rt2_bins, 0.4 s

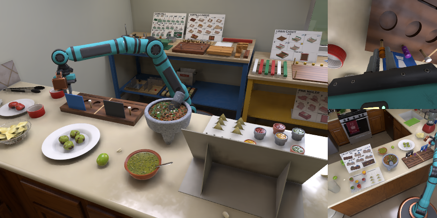R 814 -277 90, 12 16 -98, -79 62 0, 15. Base. Camera 1301 983 738, -60 -59 -54, -68 73 -5

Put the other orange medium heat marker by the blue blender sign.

0 128 130 128 128 128 128 255 128 128 128
